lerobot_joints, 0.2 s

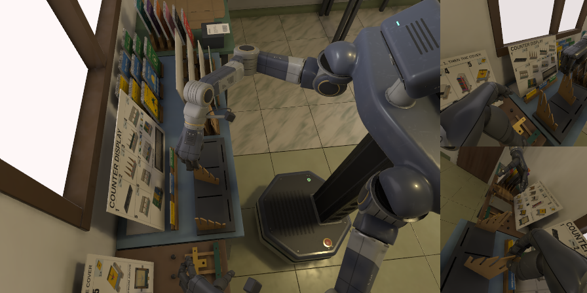R joints 28 83 -69 79 93 -69 -22, 550 -18 965, 4 8 -100, 37 93 9, 0, tips 15 40 124, 23 53 126, 7 54 125, -9 40 59, -20 37 56. L joints 56 66 -38 73 90 -94 -3, 534 300 1003, -13 -55 -82, -93 35 -9, 96, tips 15 12 123, 21 -106 124, 4 -106 125, -13 -107 122, -28 -104 102. Torso joints 487. Base. Camera 503 367 1750, -4 -49 -87, -99 11 -1
{"right_j1.pos": 28.3, "right_j2.pos": 82.8, "right_j3.pos": -69.2, "right_j4.pos": 78.6, "right_j5.pos": 93.1, "right_j6.pos": -68.9, "right_j7.pos": -22.0, "right_grip.pos": 0, "right_thumb_x.pos": 15.0, "right_thumb_y.pos": 39.8, "right_thumb_z.pos": 124.0, "right_index_x.pos": 23.3, "right_index_y.pos": 53.4, "right_index_z.pos": 125.6, "right_middle_x.pos": 6.8, "right_middle_y.pos": 53.6, "right_middle_z.pos": 124.8, "right_ring_x.pos": -9.3, "right_ring_y.pos": 39.8, "right_ring_z.pos": 58.5, "right_little_x.pos": -20.2, "right_little_y.pos": 37.3, "right_little_z.pos": 55.8, "left_j1.pos": 55.7, "left_j2.pos": 66.4, "left_j3.pos": -37.9, "left_j4.pos": 73.4, "left_j5.pos": 89.6, "left_j6.pos": -93.9, "left_j7.pos": -3.0, "left_grip.pos": 100, "left_thumb_x.pos": 15.1, "left_thumb_y.pos": 12.0, "left_thumb_z.pos": 123.1, "left_index_x.pos": 21.1, "left_index_y.pos": -105.7, "left_index_z.pos": 124.2, "left_middle_x.pos": 4.0, "left_middle_y.pos": -106.2, "left_middle_z.pos": 125.3, "left_ring_x.pos": -12.5, "left_ring_y.pos": -106.9, "left_ring_z.pos": 121.5, "left_little_x.pos": -28.1, "left_little_y.pos": -104.4, "left_little_z.pos": 102.2, "t1.pos": 486.6, "forward.pos": 0.0, "left.pos": 0.0, "turn_left.pos": 0.0}

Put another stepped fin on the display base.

{"right_j1.pos": 23.7, "right_j2.pos": 81.9, "right_j3.pos": -67.6, "right_j4.pos": 74.2, "right_j5.pos": 96.1, "right_j6.pos": -70.4, "right_j7.pos": -31.2, "right_grip.pos": 0, "right_thumb_x.pos": 17.0, "right_thumb_y.pos": 55.8, "right_thumb_z.pos": 117.8, "right_index_x.pos": 21.4, "right_index_y.pos": 44.7, "right_index_z.pos": 122.3, "right_middle_x.pos": 5.6, "right_middle_y.pos": 46.6, "right_middle_z.pos": 121.3, "right_ring_x.pos": -9.5, "right_ring_y.pos": 40.0, "right_ring_z.pos": 58.5, "right_little_x.pos": -19.7, "right_little_y.pos": 37.6, "right_little_z.pos": 55.8, "left_j1.pos": 55.7, "left_j2.pos": 66.4, "left_j3.pos": -37.9, "left_j4.pos": 73.4, "left_j5.pos": 89.6, "left_j6.pos": -93.9, "left_j7.pos": -3.0, "left_grip.pos": 100, "left_thumb_x.pos": 15.1, "left_thumb_y.pos": 12.0, "left_thumb_z.pos": 123.1, "left_index_x.pos": 21.1, "left_index_y.pos": -105.7, "left_index_z.pos": 124.2, "left_middle_x.pos": 4.0, "left_middle_y.pos": -106.2, "left_middle_z.pos": 125.3, "left_ring_x.pos": -12.5, "left_ring_y.pos": -106.9, "left_ring_z.pos": 121.5, "left_little_x.pos": -28.1, "left_little_y.pos": -104.4, "left_little_z.pos": 102.2, "t1.pos": 486.7, "forward.pos": 0.1, "left.pos": 0.1, "turn_left.pos": 0.0}
